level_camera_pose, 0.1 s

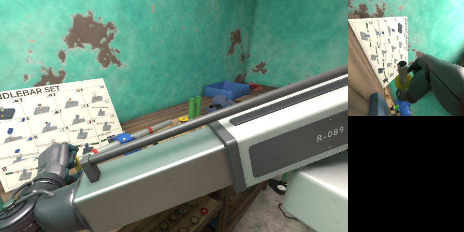R -258 312 462, 22 48 85, -58 -64 51, 25, tips 15 16 122, 15 78 123, 7 33 70, -7 29 65, -17 31 57. Base. Camera 433, 1 36 93, 100 -2 0
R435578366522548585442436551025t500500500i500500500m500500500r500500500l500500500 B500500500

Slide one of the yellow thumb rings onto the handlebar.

R440578371522548585442436551009t500509499i501491500m500500501r500500499l500500501
